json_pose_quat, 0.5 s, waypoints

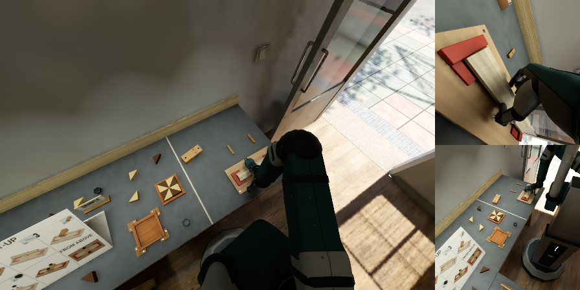R 372 401 34, 42 -6 -91, 13 99 -1, 28, tips 15 15 109, 18 72 108, 6 46 63. Base. Head 53 60. Camera -19 226 955, 30 39 -87, 79 -61 0
{"arm": {"position": [0.372, 0.401, 0.034], "rotation": [0.216, 0.060, 0.974, -0.019], "gripper": 0.028, "thumb": [0.015, 0.015, 0.109], "index": [0.018, 0.072, 0.108], "middle": [0.006, 0.046, 0.063]}, "base": [0.000, 0.000, 0.000], "head": [0.918, 1.050]}

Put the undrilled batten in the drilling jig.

{"arm": {"position": [0.372, 0.401, 0.022], "rotation": [0.218, 0.062, 0.974, -0.020], "gripper": 0.013, "thumb": [0.016, 0.033, 0.104], "index": [0.020, 0.056, 0.101]}}
